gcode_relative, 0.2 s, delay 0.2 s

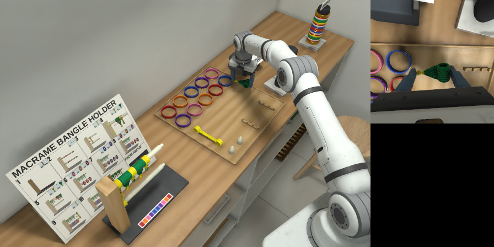R 755 -254 66, -1 -11 -99, -91 -41 6, 76. Base. Camera 15 547 1015, 54 -36 -76, -56 -83 0

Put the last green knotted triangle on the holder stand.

G91 G1 X-6.8 Y22.5 Z10.0 A-5.4 B1.1 C5.9 S65.8
